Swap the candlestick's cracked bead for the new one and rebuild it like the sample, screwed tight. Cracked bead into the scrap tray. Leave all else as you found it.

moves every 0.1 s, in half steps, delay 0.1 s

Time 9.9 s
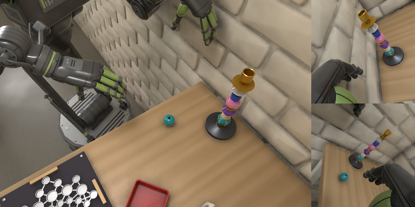C555 R462615339521598496597479509096t515488623i521606624m504606625r487607622l472604602e361604324 L526604386500600500417500556096t515512623i521394624m504394625r487393622l472396602e489615444

R465504505504506519500e503502499
R471502504503506517500e503502499
R475500505503504514500e507500500
R479498505502502511500e504502501
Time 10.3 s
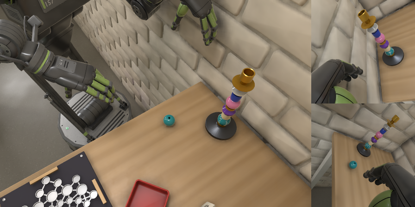C555 R454616340507600499600493503096t515488623i521606624m504606625r487607622l472604602e361604324 L526604386500600500417500556096t515512623i521394624m504394625r487393622l472396602e489615444

R485498504502502508500e504502501
R491500503501502506500
R493500503
hold
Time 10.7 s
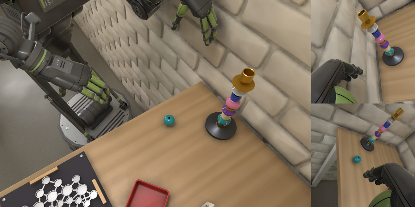C555 R450617340501600500600499502096t515488623i521606624m504606625r487607622l472604602e361604324 L526604386500600500417500556096t515512623i521394624m504394625r487393622l472396602e489615444

hold
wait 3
R499496504
R500494507
hold
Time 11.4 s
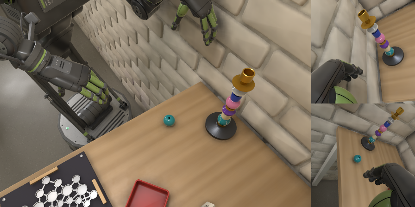C555 R450617340500600500600500502096t515488623i521606624m504606625r487607622l472604602e361604324 L526604386500600500417500556096t515512623i521394624m504394625r487393622l472396602e489615444

hold
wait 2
Ri501500500r500487501l500497502
Ri502500500m501500500r500460494l502476507
Ri502500500m502500500r502440468l506444494
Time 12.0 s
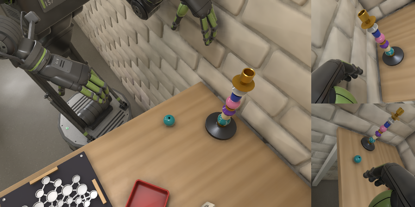C555 R450616340500600500600500502096t515488623i522606624m504606625r487598622l472602604e361604324 L526604386500600500417500556096t515512623i521394624m504394625r487393622l472396602e489615444

Rm502500500r503450451l507440465
Rr503477455l504464454
Rl501492468
Rl500501487
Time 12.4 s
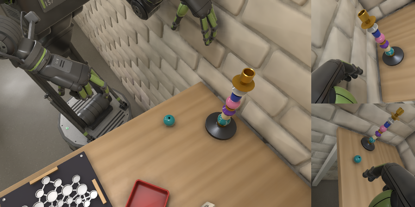C555 R450616340500600500600500502096t515488623i523606624m506606625r490540575l479538574e361604324 L526604386500600500417500556096t515512623i521394624m504394625r487393622l472396602e489615444

Rr500500497l501501495
Le514494512
Le534484532
Rl500500499 Le543476543
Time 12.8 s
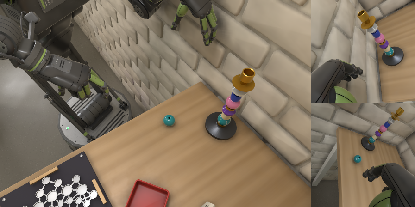C555 R450616340500600500600500502096t515488623i523606624m506606625r490540567l479539560e361604324 L526604386500600500417500556096t515512623i521394624m504394625r487393622l472396602e491615445

L501498503
hold
hold
L499498504
